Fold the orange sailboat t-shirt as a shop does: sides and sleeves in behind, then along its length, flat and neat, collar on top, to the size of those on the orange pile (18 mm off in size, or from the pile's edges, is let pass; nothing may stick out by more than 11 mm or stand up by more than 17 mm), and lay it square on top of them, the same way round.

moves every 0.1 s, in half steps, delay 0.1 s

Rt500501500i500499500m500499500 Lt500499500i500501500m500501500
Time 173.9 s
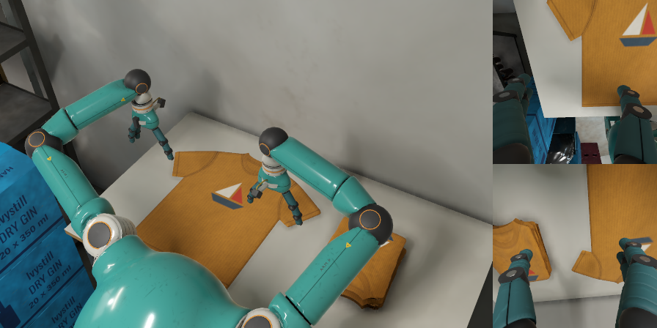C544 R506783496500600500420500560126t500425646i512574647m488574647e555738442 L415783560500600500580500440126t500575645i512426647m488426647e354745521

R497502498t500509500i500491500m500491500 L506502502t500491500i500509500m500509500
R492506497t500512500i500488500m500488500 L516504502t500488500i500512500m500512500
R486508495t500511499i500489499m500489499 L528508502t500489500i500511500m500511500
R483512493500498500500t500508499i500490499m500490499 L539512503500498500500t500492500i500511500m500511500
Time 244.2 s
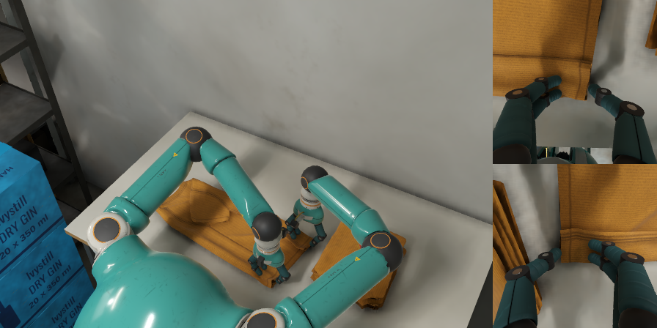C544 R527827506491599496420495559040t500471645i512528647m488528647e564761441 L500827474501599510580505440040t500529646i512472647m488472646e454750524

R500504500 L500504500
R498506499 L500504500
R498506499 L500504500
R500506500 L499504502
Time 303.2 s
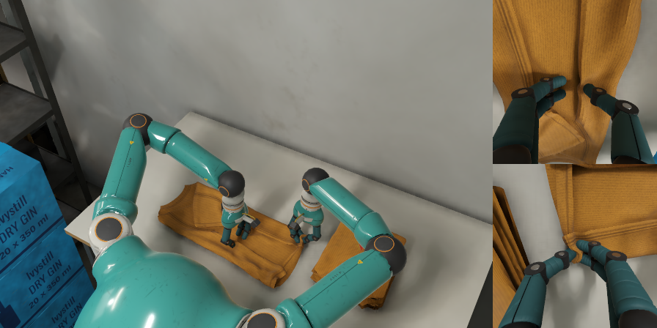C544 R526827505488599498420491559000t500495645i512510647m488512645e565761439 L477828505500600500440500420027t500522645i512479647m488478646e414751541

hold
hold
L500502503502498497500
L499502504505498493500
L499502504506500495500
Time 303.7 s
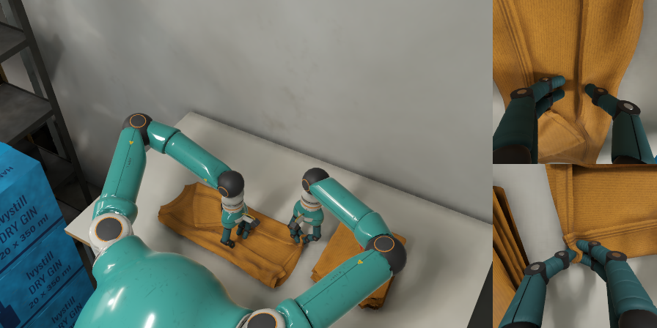C544 R526827505488599498420491559000t500495645i512510647m488512645e565761439 L477828506501600502441502419029t500524645i512478647m488477646e413751541

L501502506505500496500
L504500508
L504500508
L507500507
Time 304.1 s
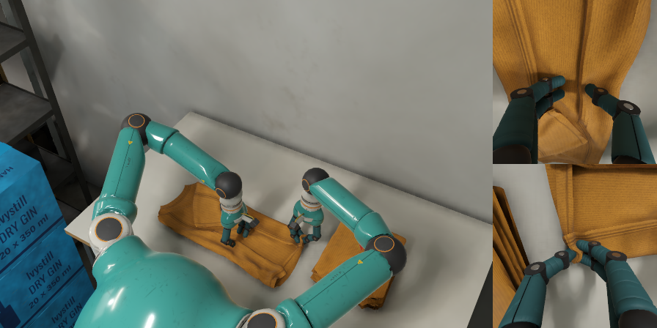C544 R526827504488599498420491559000t500495645i512510647m488512645e565761439 L477828507504600504441506420030t500524645i512478647m488477646e412751541

L507500507
L506500509
L507500510
L507500510
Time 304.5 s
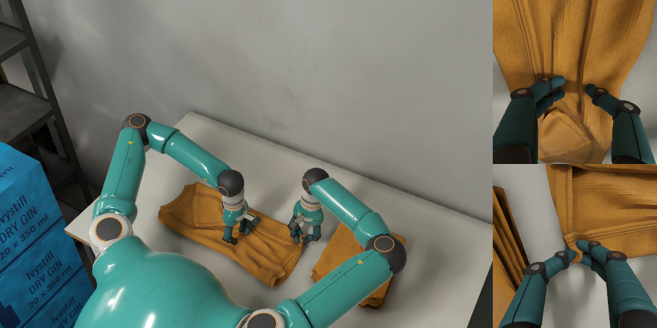C544 R526827504488599498420491559000t500495645i512510647m488512645e565761439 L479828509503600504441505419030t500524645i512478647m488477646e413751541

L507502510
L507502510
L507500510
L505500506
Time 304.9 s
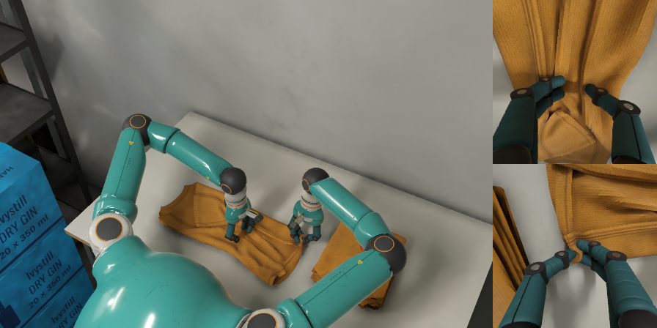C544 R526827504488599498420491559000t500495645i512510647m488512645e565761439 L480828512503600504441505419030t500524645i512478647m488477646e413752542

L503500502
hold
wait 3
L497500498
L493500493
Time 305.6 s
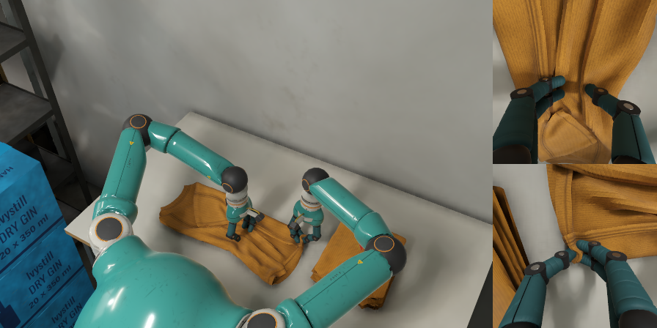C544 R526827505488599498420491559000t500495645i512510647m488512645e565761439 L481828512504600504441505420030t500524645i512478647m488477646e413752542

L493500490
L494500491
L494500491
L493500490
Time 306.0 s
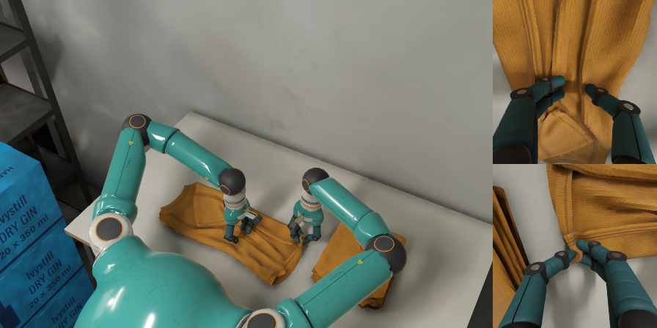C544 R526827504488599498420491559000t500495645i512510647m488512645e565761439 L479828510504600504441506420030t500524645i512477647m488477646e413751542

L491500491
L493500493
L494502491
L494502491500502500500
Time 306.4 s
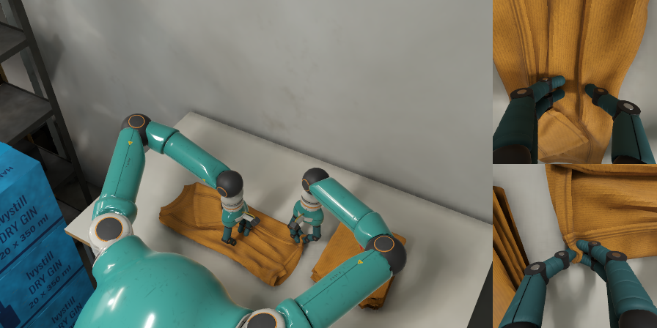C544 R526827505488599498420491559000t500495645i512510647m488512645e565761439 L478828508504600504441506419030t500524645i512477647m488477646e412751542

L494500491
L493500493
L495500494
hold
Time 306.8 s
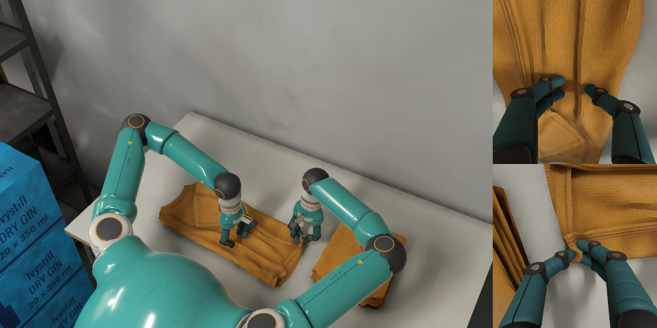C544 R526827504488599498420491559000t500495645i512510647m488512645e565761439 L476828506504600504440506420029t500524645i512477647m488477646e412751542

Lt500501500
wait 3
L500500500498500503500t500497500i500504500m500503500
L500500500495500504500t500496500i500505500m500504500
L501500498494500505500t500496500i500506500m500504500
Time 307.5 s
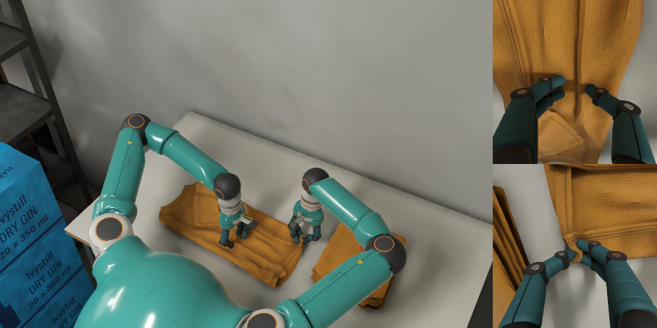C544 R526827504488599498420491559000t500495645i512510647m488512645e565761439 L476828506503600504440505420029t500524645i512478647m488477646e412751542

L500498500494498505500t500496500i500506500m500504500
L500498500t500496500i500506500m500504500
Lt500496500i500506499m500504500
Lt500496500i500506499m500504500
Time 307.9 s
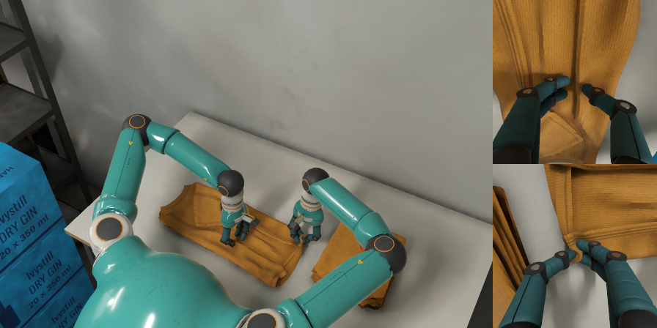C544 R526827505488599498420491559000t500495645i512510647m488512645e565761439 L476828506500600500441500419018t500518645i512485647m488482646e413752542

Lt500496500i500505500m500504500
Lt500496500i500504500m500504500
Lt500496500i500504500m500504500
Lt500496500i500505500m500504500
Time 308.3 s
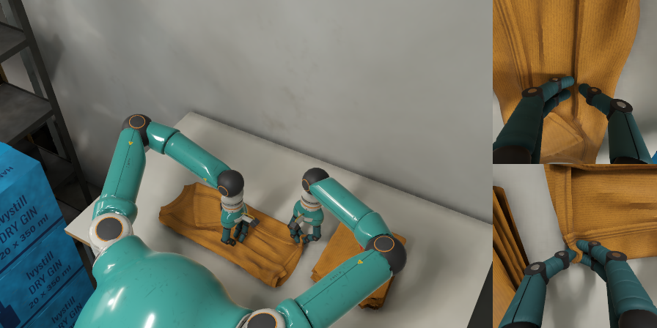C544 R526827505488599498420491559000t500495645i512510647m488512645e565761439 L476828506500600500441500419006t500513645i512492646m488488646e413752542

Lt500496500i500505500m500504500
Lt500496500i500505500m500505500
Lt500495500i500505500m500505500
Lt500495500m500505500
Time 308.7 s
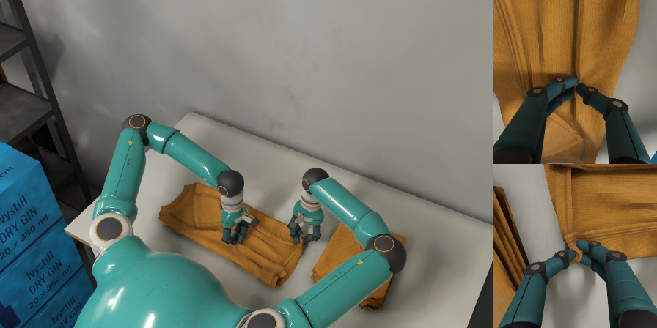C544 R526827505488599498420491559000t500495645i512510647m488512645e565761439 L476828506500600500441500419000t500509645i512496647m488492646e413752542

Lt500494500m500505500
Lt500498499m500506500
Lt500492497i500508497m500505498
Lt500480490i500517492m500514493
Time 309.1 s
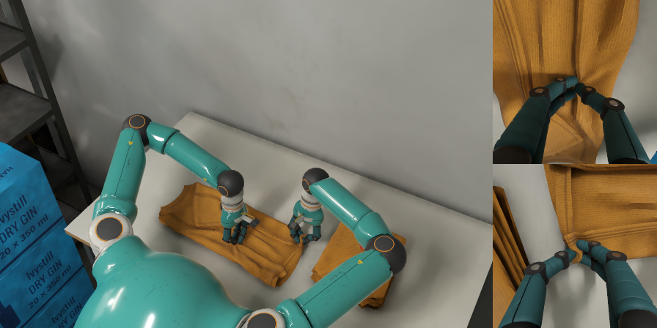C544 R526827504488599498420491559000t500495645i512510647m488512645e565761439 L476828506500600500441500419000t500508647i512496648m488495648e413752542

Lt500470482i500524486m500521487
Lt500469479i500525484m500523486
L500500500499502502500t500475482i500521486
L500498503495502504500t500480486i500513492e501494498
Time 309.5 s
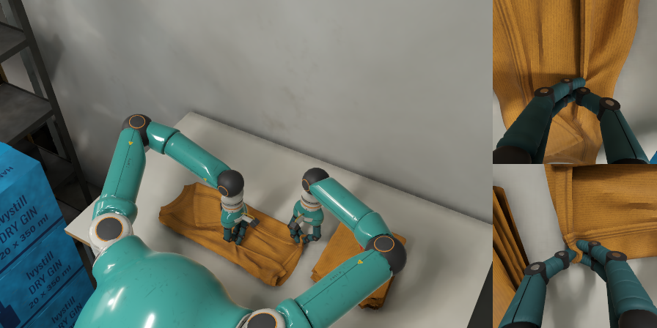C544 R526827505488599498420491559000t500495645i512510647m488512645e565761439 L476828506500600500441500419000t500497642i512509642m488501644e413752542

L502494504490500507500t500481486
L505492506489500509500m500518490
L505496506487500511500
L504496508486500510500
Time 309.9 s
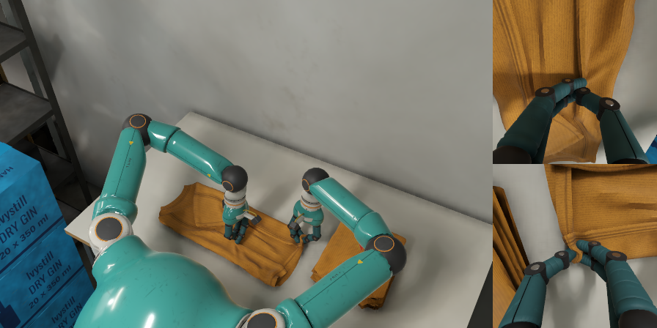C544 R526827504488599498420491559000t500495645i512510647m488512645e565761439 L476827506495600494440492420000t500496641i512509642m488501644e414751541

L504498508486500510500m500518490
L506500509486500510500t500481487m500518490
L507502510487500511500
L507502510487500511500
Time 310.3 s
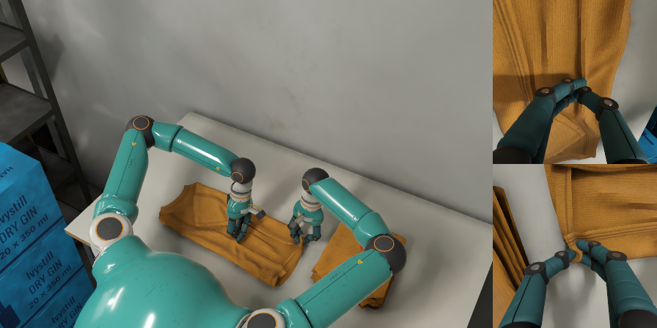C544 R526827504488599498420491559000t500495645i512510647m488512645e565761439 L478826508486597482442477422000t500495641i512509642m488503644e416754542

L507502510486500510500t500511505i500488504m500493503
L509502511486500510500i500487504
L508504513487500511500m500493502
L509504511489500509500t500510503
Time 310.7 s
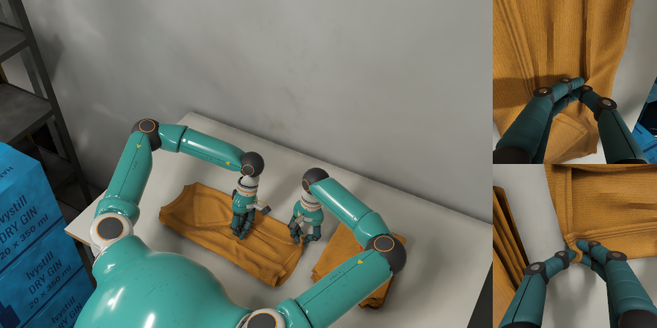C544 R526827505488599498420491559000t500495645i512510647m488512645e565761439 L479826510480594473444466425000t500496642i512505644m488501645e419757542

L507504507491500506500m500494502
L504502505494500505500i500491503m500494502
L502500504t500511504i500490504
Lt500509503i500490504
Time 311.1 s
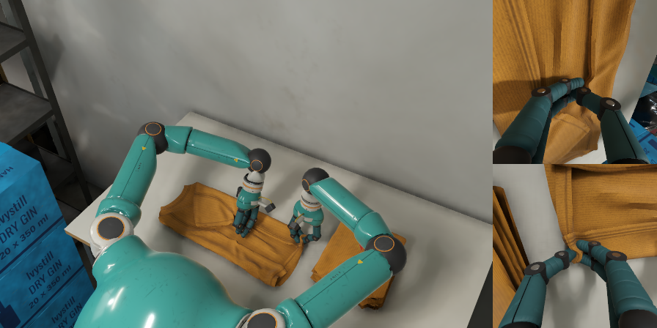C544 R526827505488599498420491559000t500495645i512510647m488512645e565761439 L481827512474591466446458427000t500497641i512505642m488500644e423759541

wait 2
Lt500508503
hold
Lt500508503
Li500489505
Lt500509502m500492503
Lm500492504
hold
L498500499501500498500t500509503i500487506m500491504
